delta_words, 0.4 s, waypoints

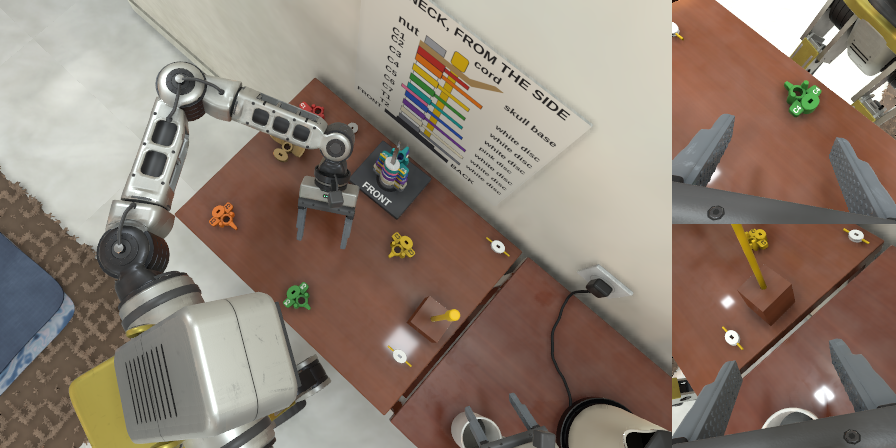R 282 929 -121, -19 73 66, 96 0 27, 74. L -26 988 203, -15 67 -73, -98 0 20, 80. Base. Camera 1117, 0 97 23, 100 0 0

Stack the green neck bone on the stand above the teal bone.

R right 0 L left 40 down 42 near 92 tipnear 5 cw 27 tipleft 2 B500500500
